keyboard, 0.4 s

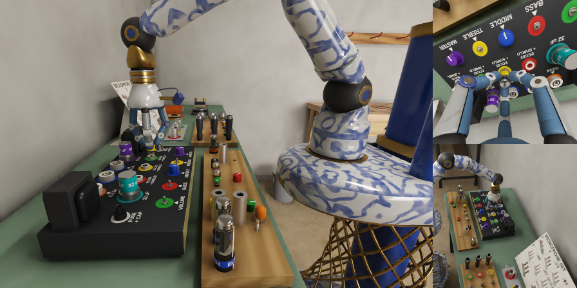R -170 180 543, 2 100 0, -74 2 -67, 17, tips 0 -17 146, 14 8 147, -15 8 146. Base. Camera 318, 0 32 95, 100 -1 0

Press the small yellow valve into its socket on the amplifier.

> a16 f14 w6 x15
